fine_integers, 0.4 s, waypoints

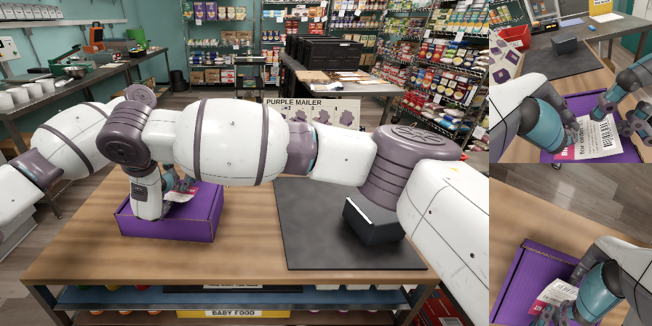R 704 190 123, 82 -7 -57, -53 32 -79, 12, tips 22 35 153, 23 80 154, 9 54 93. L 773 176 105, -37 2 -93, -7 100 5, 0, tips 21 -49 153, 30 -63 154, 6 -61 153. Base. Head 0 31. Camera 226 0 512, 85 0 -52, 0 -100 0
70432,18955,12327,-12999,18865,-7539,1163,2151,3528,15289,2313,8029,15440,860,5434,9314,77324,17627,10504,1109,-27626,-446,0,2052,-4903,15253,3027,-6349,15450,634,-6115,15275,0,0,0,1,5484

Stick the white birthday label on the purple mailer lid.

70446,18969,12298,-13002,18865,-7537,1160,2141,3513,15290,2326,8102,15458,857,5429,9319,77201,17703,10170,1199,-27594,-440,0,2064,-5092,15202,3064,-6261,15401,513,-6358,15368,-28,29,0,5,5486
